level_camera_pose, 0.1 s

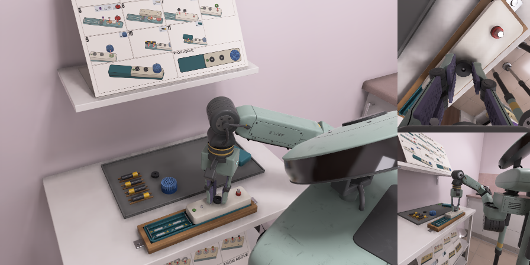R 61 679 726, 0 100 0, 93 0 -37, 23. Base. Camera 1611, 1 55 83, 100 -1 0
R515670431500600500593500463023 B500500500

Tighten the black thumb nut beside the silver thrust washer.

R515670431500600500593500463015
